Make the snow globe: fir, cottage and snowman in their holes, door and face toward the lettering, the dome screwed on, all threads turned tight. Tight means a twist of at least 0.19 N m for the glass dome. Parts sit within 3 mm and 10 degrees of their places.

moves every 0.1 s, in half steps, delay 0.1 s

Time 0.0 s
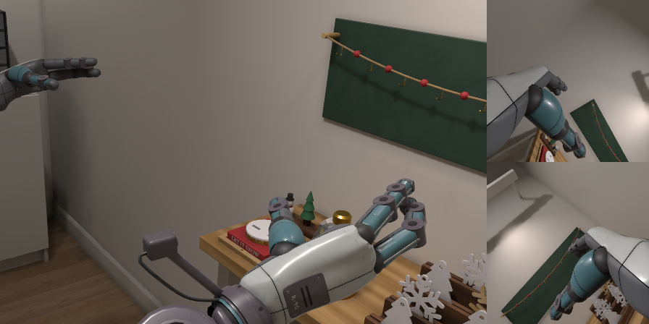C520 R533556382528488595590469469119t521486652i530630654m506630655e461627245 L417555515595485471473510404119t521513652i530370654m506370654e308664465

hold
Li499500500m500502500
Li497500500m500524498
Li494500500m500554482
Li493500499m502565454
Lm503545449
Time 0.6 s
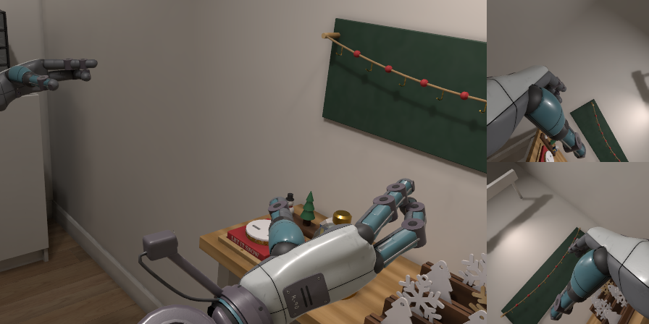C520 R533556382528488595590469469119t521486652i530630654m506630655e461627245 L417555515595485471473510404094t521514652i524372654m506427632e308664465

Lm502518466
hold
Lm500502492
Li500501500m500501494
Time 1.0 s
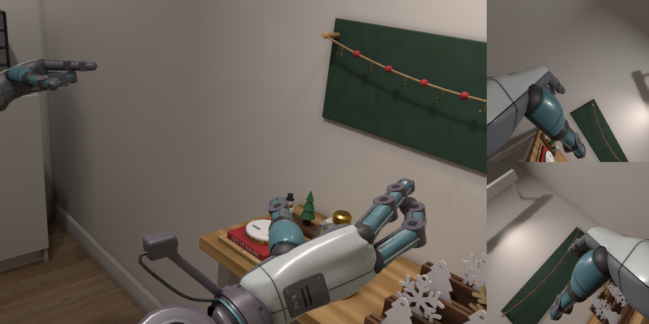C520 R533556382528488595590469469119t521486652i530630654m506630655e461627245 L417555515595485471473510404083t521514652i522374654m508446597e308664465

L507496498502502501500t500497501i500504501m500500496
L518488497506504505500t500493501i500506500
L542478494515508510500t500490501i499506499
L567466489527512515500t500490501i500507499
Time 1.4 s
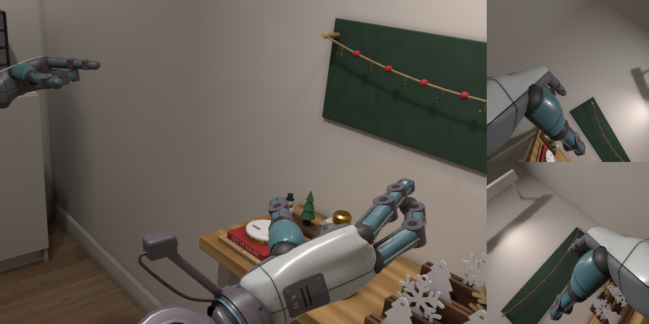C520 R533556382528488595590469469119t521486652i530630654m506630655e461627245 L420554514594488469470513405073t522508653i522383656m508446593e308662468

L591464486538518520500t500490500i500508499
L606468483546524523500t500490500i500509500
L614478484551526523500t500490500i500510500
L615488485557528522500t500490500i500510500
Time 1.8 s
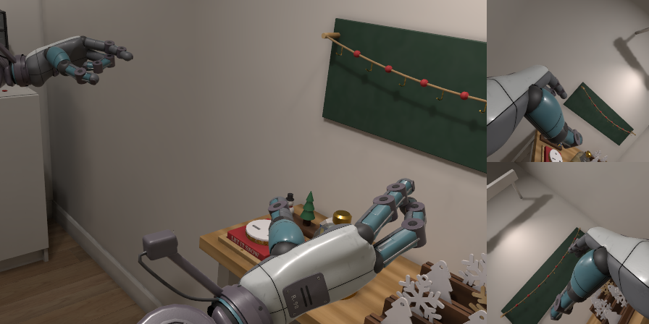C520 R533556382528488595590469469119t521486652i530630654m506630655e461627245 L443548509587518454451537421053t522494653i522395655m508446593e309637499

L608498487555526518500t500490500i500510500e519366601
L593506490548522515500t500490500i500510500e525386576
L582510491543518511500t500490500i501510500e530400560
L570510491539518510500t500491500i500505500e525402550
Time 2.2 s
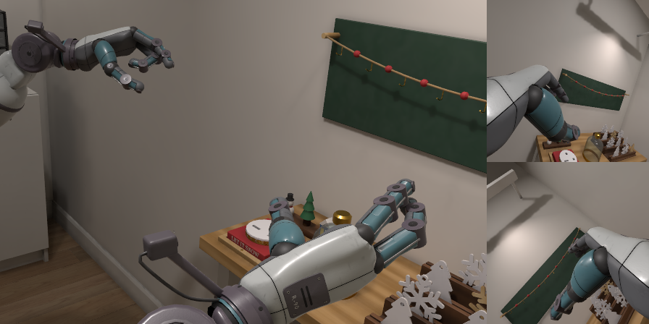C520 R533556382528488595590469469119t521486652i530630654m506630655e461627245 L463550506575546451433555449034t522481654i522408655m508446593e314611517

L562512495535516509500t500501500i500501500e530422539
L555514497532514506500t500498499i500505499m500500499e550464524
L556518495530512505500t500499500i500502500m501500500e580510511
L567522492535516506500t500495500m501500500e618546500
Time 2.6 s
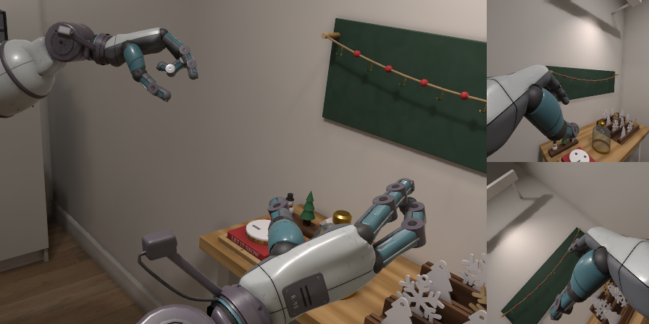C520 R533556382528488595590469469119t521486652i530630654m506630655e461627245 L475554506567561457426561471028t522477653i522412654m509446592e326602523

L580526489542520507500t500495500m500500501e647554491
L590532487548522509500t500497500i500503500m499500500e641528491
L598540486553524508500i500501500e629496494
L607548486559526508500t500499500i500499500
